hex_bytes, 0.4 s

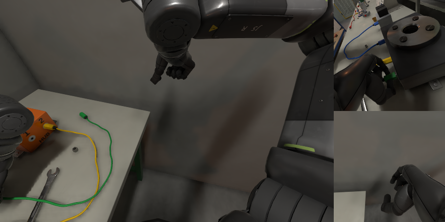R 9 203 339, -25 95 19, 60 0 80, 18, tips 17 24 106, 17 70 108, 6 44 74, -10 40 66, -22 39 59. L -385 400 80, -29 96 3, 13 0 99, 4, tips 17 -33 106, 18 -58 108, 7 -45 62, -10 -43 56, -22 -42 51. Base. Head -33 36. Camera 431, 7 70 71, 100 -10 0

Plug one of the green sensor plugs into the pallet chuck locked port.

7FD804800800800800D138008008008008008008008008008008008008008008008628138228247F9756FFF8137A97CA81D8637B4800800800800800800800800800800800800800800
